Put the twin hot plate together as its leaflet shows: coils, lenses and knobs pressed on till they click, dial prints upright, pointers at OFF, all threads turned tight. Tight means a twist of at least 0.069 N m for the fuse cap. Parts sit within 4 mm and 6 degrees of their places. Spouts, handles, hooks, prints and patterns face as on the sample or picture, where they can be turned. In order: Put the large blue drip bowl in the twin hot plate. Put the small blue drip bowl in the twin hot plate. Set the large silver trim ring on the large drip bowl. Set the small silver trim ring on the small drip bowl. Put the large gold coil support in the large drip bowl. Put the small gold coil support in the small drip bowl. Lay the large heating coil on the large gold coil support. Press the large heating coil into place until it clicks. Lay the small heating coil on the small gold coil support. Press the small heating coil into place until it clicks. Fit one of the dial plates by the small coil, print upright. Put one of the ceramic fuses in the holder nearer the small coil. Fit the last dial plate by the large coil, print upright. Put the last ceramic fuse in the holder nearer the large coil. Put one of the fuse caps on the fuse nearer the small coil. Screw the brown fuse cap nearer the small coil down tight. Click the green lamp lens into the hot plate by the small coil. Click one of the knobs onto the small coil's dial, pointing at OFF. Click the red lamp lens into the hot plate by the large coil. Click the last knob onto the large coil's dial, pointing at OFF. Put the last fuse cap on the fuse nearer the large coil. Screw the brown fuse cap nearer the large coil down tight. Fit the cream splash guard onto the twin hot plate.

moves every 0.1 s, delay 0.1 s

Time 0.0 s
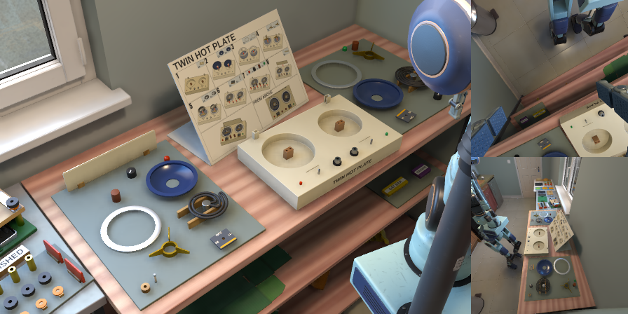C542 R638696502500600499408500461138e604608422

hold
R500497500
R500490500e500491500
R500482500e500482500
R500478500e500478500
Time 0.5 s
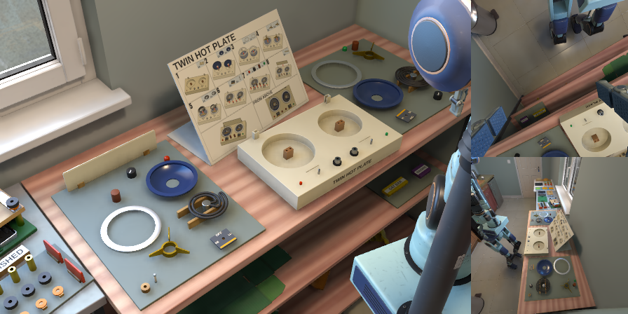C542 R638693502500600499408500461138e604607422

R500480500e500479500
R500484500e500481501
Re500489501
R500499500
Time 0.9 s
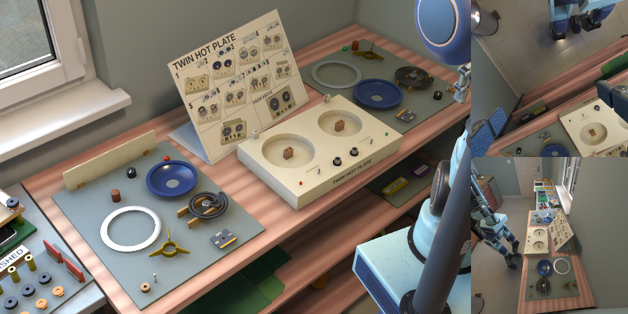C542 R638685502500600499408500461138e604598422

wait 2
R500499500
hold
B503497504
B508491511
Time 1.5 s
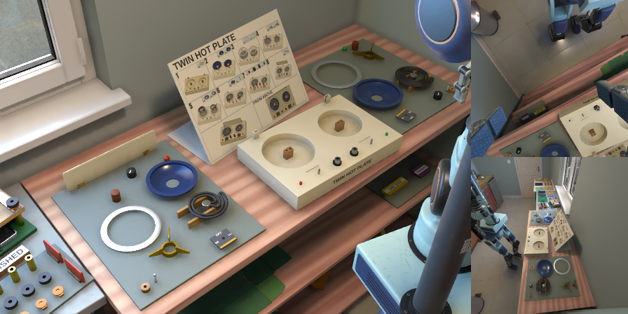C542 R638685502500600499408500461138e604597422

B514484519
B520478526
B524473532
B528470537
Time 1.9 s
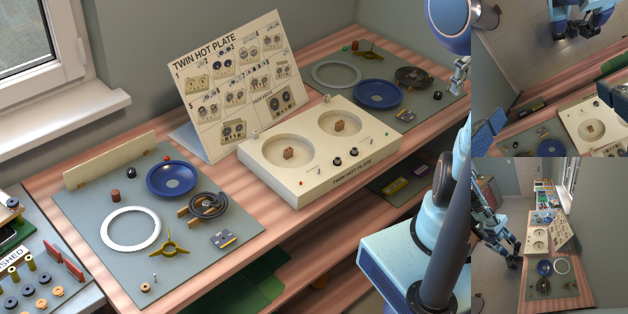C542 R637685511500600500410500456138e608597429

B530468540
B531467540
B530468539
B528470537
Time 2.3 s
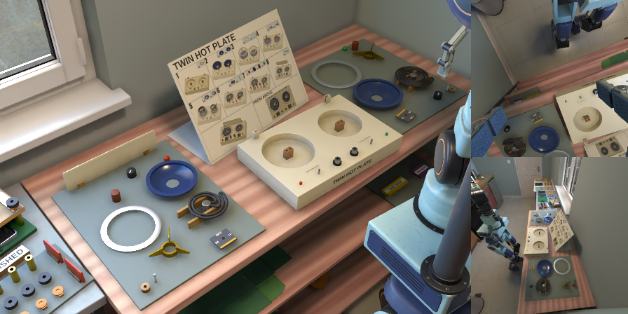C542 R634685531500600499416500446138e614597446

B524474532
B519479526
B514485519
B508491511
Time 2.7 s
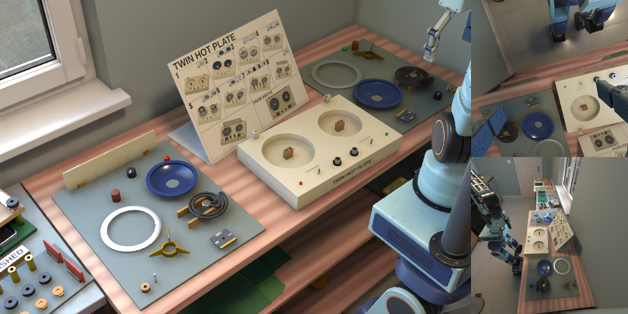C542 R629685547500600499422500438138e618597461

hold
hold
hold
hold
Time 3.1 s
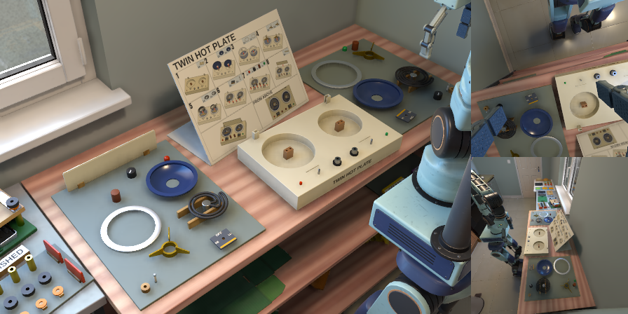C542 R628685550500600499423500436138e618597464

hold
R497507507500500500460
R493516515500500500460
R487526525500500500460
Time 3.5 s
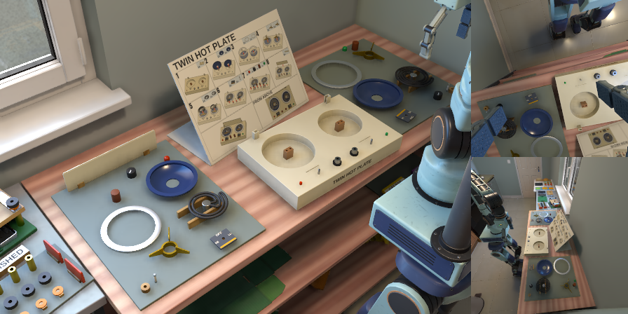C542 R628686551500600500423500436138e618597465

R484533532500500500460
R483538536500500500460
R482539538501500500460
R481539538501500500460
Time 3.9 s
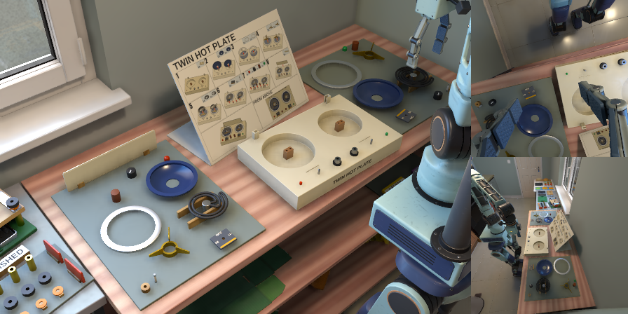C542 R622700564500600498423499436089e618598482

R481538537501501500460
R481539538501501500463
R481539539
R482539539
